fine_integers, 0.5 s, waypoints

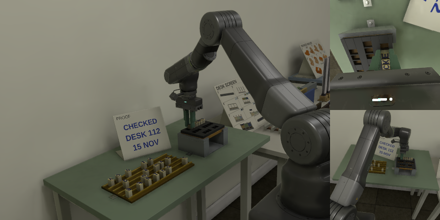R 671 -275 108, 0 0 -100, 100 0 0, 19. Base. Camera -202 784 609, 66 -69 -30, -73 -68 -6
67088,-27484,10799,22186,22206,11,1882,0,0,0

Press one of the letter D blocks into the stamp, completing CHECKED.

67055,-27503,10706,22202,22226,-10,3382,5,-2,1
